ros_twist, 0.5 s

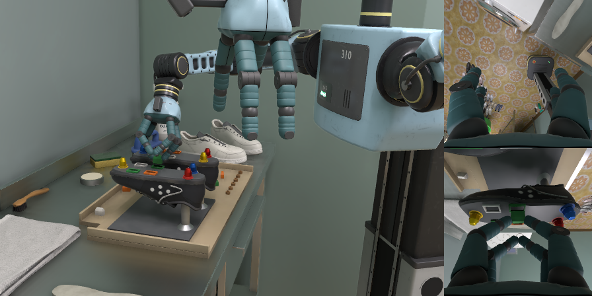R 482 -168 1095, 22 45 -87, -90 45 0, 16, tips 19 -16 130, 19 16 131, -19 8 128, -19 -6 128. L 430 388 1312, 0 0 -100, 0 -100 0, 112, tips 19 66 131, 19 -66 131, -19 -66 131, -19 66 131. Base. Camera 574 853 1413, -23 -93 -28, -97 23 3

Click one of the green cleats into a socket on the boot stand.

right_twist: {linear: {x: 0.002, y: -0.001, z: -0.012}, angular: {x: 0.00, y: 0.00, z: 0.00}}
right_gripper: {position: 0.001}
right_thumb: {thumb_x: 0.000, thumb_y: -0.007, thumb_z: 0.004}
right_index: {index_x: 0.000, index_y: 0.012, index_z: 0.005}
right_middle: {middle_x: 0.000, middle_y: 0.011, middle_z: 0.005}
right_ring: {ring_x: 0.000, ring_y: -0.011, ring_z: 0.005}
left_twist: {linear: {x: 0.000, y: 0.000, z: 0.000}, angular: {x: 0.00, y: 0.00, z: 0.00}}
left_gripper: {position: 0.112}
left_thumb: {thumb_x: 0.000, thumb_y: 0.000, thumb_z: 0.000}
left_index: {index_x: 0.000, index_y: 0.000, index_z: 0.000}
left_middle: {middle_x: 0.000, middle_y: 0.000, middle_z: 0.000}
left_ring: {ring_x: 0.000, ring_y: 0.000, ring_z: 0.000}
cmd_vel: {linear: {x: 0.000, y: 0.000}, angular: {z: 0.000}}
